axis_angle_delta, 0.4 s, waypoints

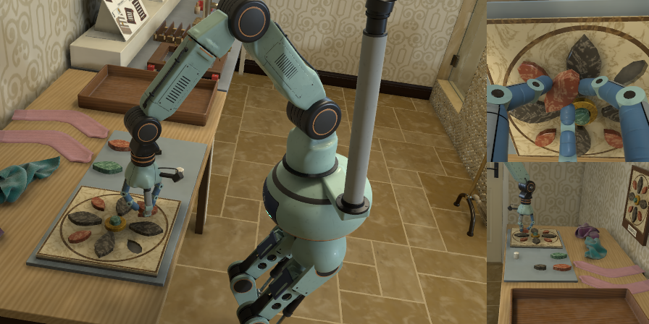R 445 112 87, -3 -2 -100, 75 66 -3, 30, tips 0 -28 147, 18 10 145, -17 10 145. Base. Camera 503 1180 921, -24 -81 -53, -97 21 12

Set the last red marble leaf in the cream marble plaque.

position: 3.0 8.0 -1.1; rotation: 0.03 0.01 -1.00 8.3; gripper: 1.5; thumb: 0.0 1.6 -0.6; index: -0.4 -1.1 -0.4; middle: 0.4 -1.1 -0.4
base: 0.0 0.0 0.0
